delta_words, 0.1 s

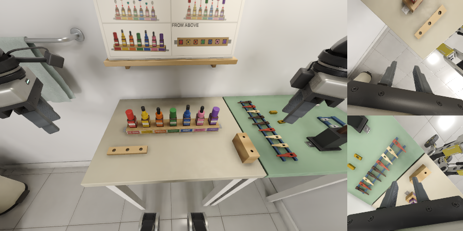R 318 221 228, 0 100 0, -51 0 -86, 35. L -311 221 198, 0 100 0, 54 0 -84, 39. Base. Head 0 45. Camera 393, 0 71 71, 100 0 0

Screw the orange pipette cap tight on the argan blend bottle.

done
